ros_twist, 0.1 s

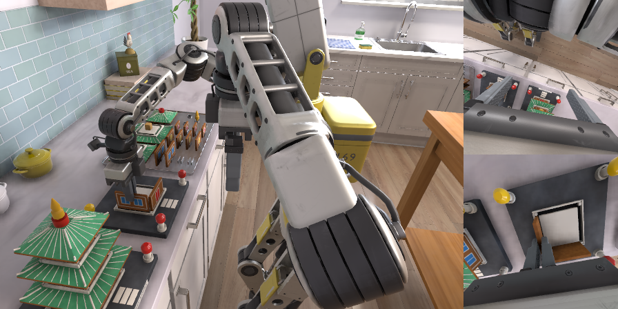R 459 86 992, 0 0 -100, -13 -99 0, 6. L 200 259 1233, 0 0 -100, 0 100 0, 110. Base. Camera 206 669 1516, -1 -84 -55, -100 -2 4

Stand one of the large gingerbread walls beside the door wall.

right_twist: {linear: {x: 0.003, y: -0.004, z: -0.024}, angular: {x: 0.00, y: 0.00, z: 0.00}}
right_gripper: {position: 0.007}
left_twist: {linear: {x: 0.000, y: 0.000, z: 0.000}, angular: {x: 0.00, y: 0.00, z: 0.00}}
left_gripper: {position: 0.110}
cmd_vel: {linear: {x: 0.000, y: 0.000}, angular: {z: 0.00}}
